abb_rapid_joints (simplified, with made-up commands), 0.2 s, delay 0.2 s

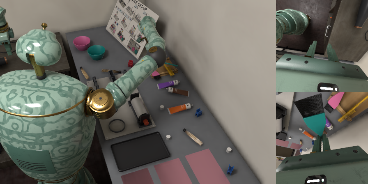R joints 120 39 -115 66 -135 131 73, 568 -412 164, -19 -38 -90, 97 -19 -13, 7. L joints 140 70 -101 118 -117 136 118, 383 333 263, 0 0 -100, 87 48 0, 36. Torso joints 272. Base. Camera -681 -527 1160, 70 13 -70, 19 -98 0
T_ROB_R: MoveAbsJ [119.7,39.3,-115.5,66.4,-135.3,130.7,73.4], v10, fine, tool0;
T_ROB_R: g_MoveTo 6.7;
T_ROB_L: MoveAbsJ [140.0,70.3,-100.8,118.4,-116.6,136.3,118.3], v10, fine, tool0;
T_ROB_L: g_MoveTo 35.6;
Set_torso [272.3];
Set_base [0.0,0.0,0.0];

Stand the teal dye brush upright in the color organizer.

T_ROB_R: MoveAbsJ [124.8,39.2,-119.9,79.0,-134.8,126.6,53.5], v300, fine, tool0;
T_ROB_R: g_MoveTo 0.5;
Set_base [0.1,0.0,0.0];
